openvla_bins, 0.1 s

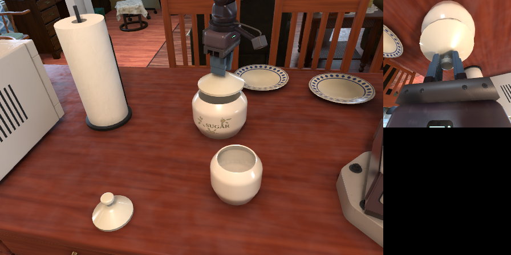R 76 -157 714, 1 76 65, -53 56 -64, 24. Camera 514, -7 -79 -61

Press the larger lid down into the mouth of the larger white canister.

127 128 128 128 128 128 1
